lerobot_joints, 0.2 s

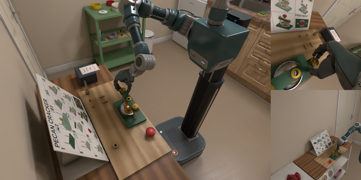R joints 113 20 -122 112 -103 89 -39, 500 -61 133, 1 0 -100, 63 -77 0, 36, tips 15 21 125, 24 72 126, 7 72 125, -10 40 66, -22 39 60. Torso joints 720. Base. Camera 728 528 746, -32 -64 -70, -90 44 2
{"j1.pos": 113.5, "j2.pos": 20.0, "j3.pos": -121.9, "j4.pos": 112.5, "j5.pos": -102.9, "j6.pos": 88.5, "j7.pos": -39.1, "grip.pos": 37, "thumb_x.pos": 14.7, "thumb_y.pos": 21.5, "thumb_z.pos": 124.7, "index_x.pos": 24.1, "index_y.pos": 72.1, "index_z.pos": 125.7, "middle_x.pos": 6.6, "middle_y.pos": 72.1, "middle_z.pos": 125.1, "ring_x.pos": -10.3, "ring_y.pos": 40.2, "ring_z.pos": 66.0, "little_x.pos": -21.7, "little_y.pos": 39.2, "little_z.pos": 59.8, "t1.pos": 719.7, "forward.pos": 0.0, "left.pos": 0.0, "turn_left.pos": 0.0}

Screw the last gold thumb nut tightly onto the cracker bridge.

{"j1.pos": 115.9, "j2.pos": 27.9, "j3.pos": -124.6, "j4.pos": 121.4, "j5.pos": -117.3, "j6.pos": 75.8, "j7.pos": -58.7, "grip.pos": 37, "thumb_x.pos": 14.9, "thumb_y.pos": 21.1, "thumb_z.pos": 124.6, "index_x.pos": 24.1, "index_y.pos": 72.4, "index_z.pos": 125.7, "middle_x.pos": 6.6, "middle_y.pos": 72.1, "middle_z.pos": 125.1, "ring_x.pos": -10.3, "ring_y.pos": 40.2, "ring_z.pos": 65.3, "little_x.pos": -21.4, "little_y.pos": 39.2, "little_z.pos": 59.9, "t1.pos": 719.7, "forward.pos": 0.0, "left.pos": 0.1, "turn_left.pos": 0.0}
